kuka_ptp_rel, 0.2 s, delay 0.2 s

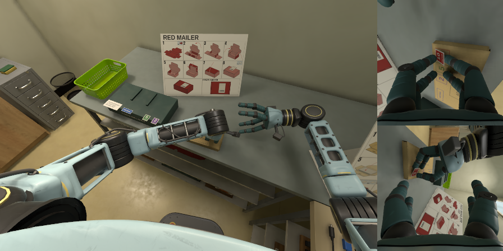R joints 30 30 -21 71 109 -84 -90, 520 -129 928, -1 96 -27, -8 27 96, 112, tips 18 -66 131, 19 66 131, -19 66 131, -19 -66 131. L joints 45 10 -70 90 22 -84 58, 505 -34 835, 46 -7 -89, -87 16 -46, 11, tips 19 13 131, 19 -14 131, -19 -14 131, -19 14 131. Torso joints 705. Base. Head 10 54. Camera 125 12 1395, 57 11 -81, 18 -98 0

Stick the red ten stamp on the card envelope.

L: PTP_REL {A1 2.55, A2 -4.28, A3 2.32, A4 -8.98, A5 5.57, A6 -3.40, A7 -4.27}
L: GRIP(12.3)
